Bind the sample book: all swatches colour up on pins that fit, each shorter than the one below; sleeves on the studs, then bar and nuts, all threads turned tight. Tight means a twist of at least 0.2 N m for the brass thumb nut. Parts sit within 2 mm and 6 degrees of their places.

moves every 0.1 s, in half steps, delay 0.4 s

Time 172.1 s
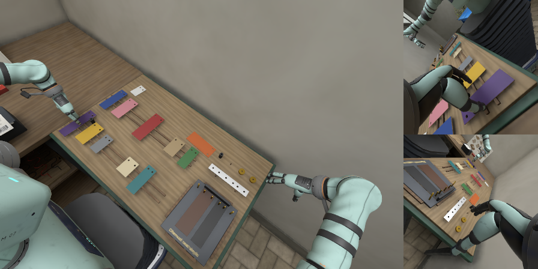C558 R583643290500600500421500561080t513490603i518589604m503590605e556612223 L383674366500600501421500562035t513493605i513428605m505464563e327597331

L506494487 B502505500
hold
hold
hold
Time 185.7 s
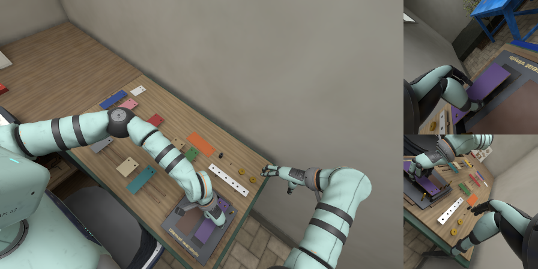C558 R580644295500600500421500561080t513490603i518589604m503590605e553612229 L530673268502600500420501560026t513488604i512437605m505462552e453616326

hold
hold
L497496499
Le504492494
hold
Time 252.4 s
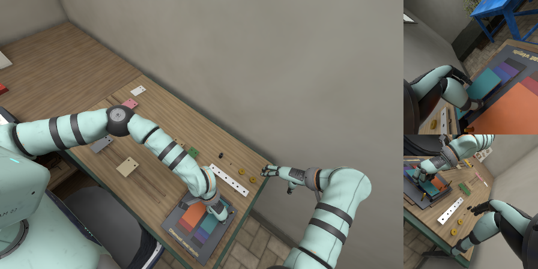C558 R580644295500600500421500561080t513490603i518589604m503590605e553612229 L532674272501600499421502561025t513487604i513436605m506463553e454613326

hold
L496504500
L496510500501498497500
L497512499
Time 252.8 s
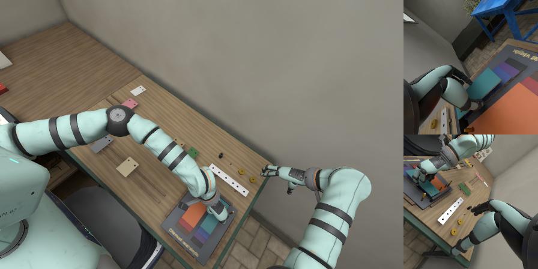C558 R580644295500600500421500561080t513490603i518589604m503590605e553612229 L533674272502600499421502561025t512487604i513436605m506463553e454612326

L497510499t501488498i501512498
L497506499502500499500t500496500i500504500
Lt500501500i500499500
Lt500501500i500499500
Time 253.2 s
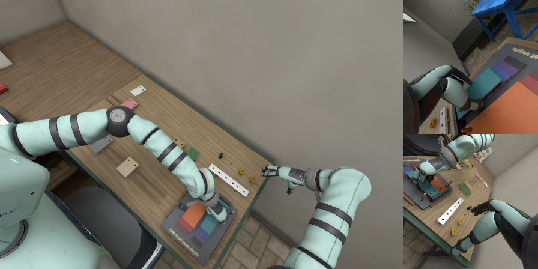C558 R580644295500600500421500561080t513490603i518589604m503590605e553612229 L533675272503600500420502560025t512487604i513436605m506463553e454613326

Lt500502500i500498500
Lt500502500i500498500
Lt500504500i500497500
Lt500502500i500497500m500500501
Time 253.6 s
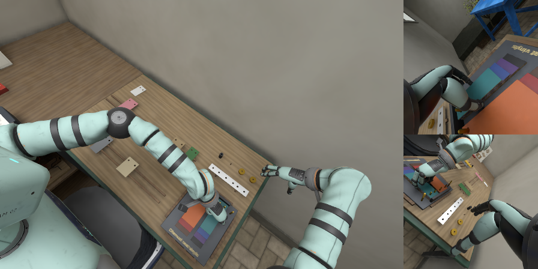C558 R580644295500600500421500561080t513490603i518589604m503590605e553612229 L533677272503600501420502560027t512488605i513434606m506463553e454614325

Lm500501505
Lm500501506
hold
Lm500500504
hold
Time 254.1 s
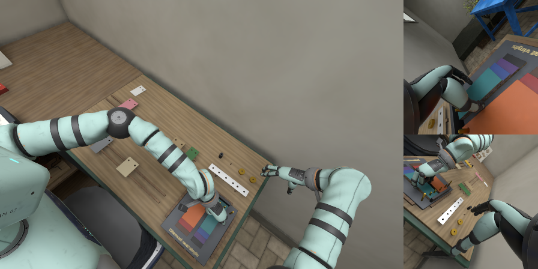C558 R580644295500600500421500561080t513490603i518589604m503590605e553612229 L533677272503600501420502560032t512491605i513431606m506463553e454614325

hold
L496480500
L494464500t500503500i500497500
L486454512t500508500i500492500m500500501
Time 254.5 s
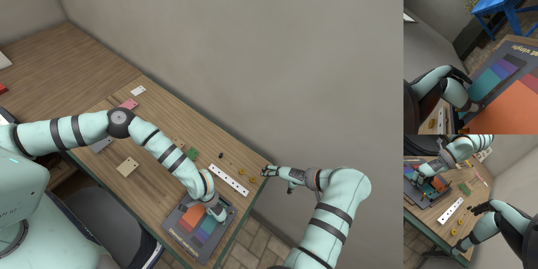C558 R580644295500600500421500561080t513490603i518589604m503590605e553612229 L533677272503600501420502560032t512491604i513430606m506464559e454614325

L474454526m500500502
L453470549
L434488572
L425498582e440488582
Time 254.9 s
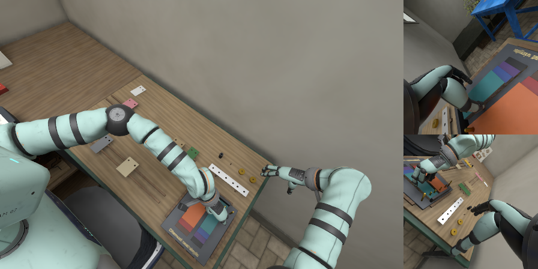C558 R580644295500600500421500561080t513490603i518589604m503590605e553612229 L532672272503600501420502560034t512492605i512429606m506464560e454612326

L423502583499500503500e436492576
L425500582e430498572
L425500582e422504568
L423502583e419506561
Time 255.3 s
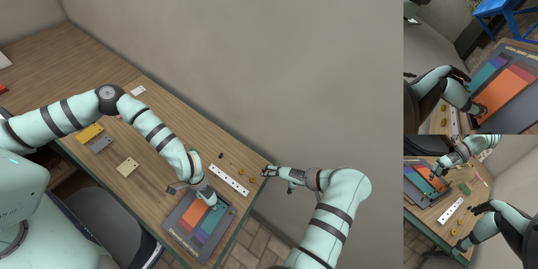C558 R580644295500600500421500561080t513490603i518589604m503590605e553612229 L522667284504600501420503560044t512499605i512422606m506464562e446606339

L423502583e414506554
L423502583499502503500e415506545
L423502583e411510540
L423502583
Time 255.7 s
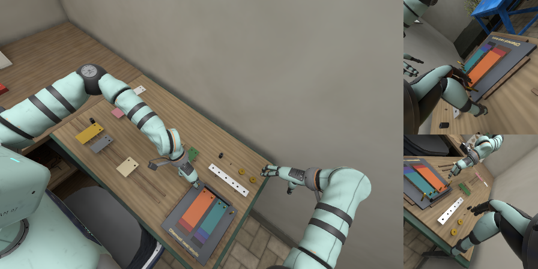C558 R580644295500600500421500561080t513490603i518589604m503590605e553612229 L506668303504600500420503560044t512499604i512422606m506464562e430604355

L423502583
L425500582
L426502584
L423502583
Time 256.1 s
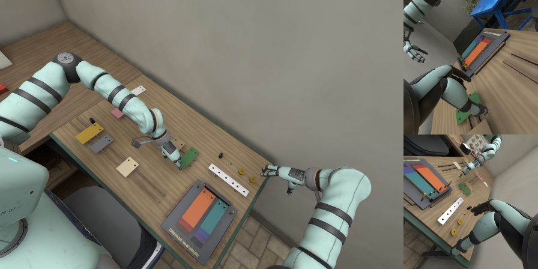C558 R580644295500600500421500561080t513490603i518589604m503590605e553612229 L490668321503600500421503561044t512499604i512422606m506464562e410604366

L423502583
L426502584
L426502584500502504500e434500492
L425500582e444496490
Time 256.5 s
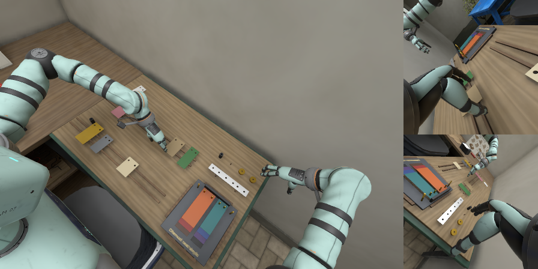C558 R580644295500600500421500561080t513490603i518589604m503590605e553612229 L474669339503600500421503561044t512499604i512422606m506464562e389607370

L425500582e445498488
L426502584e452502487
L425500582e463502489
L425502582e470502490
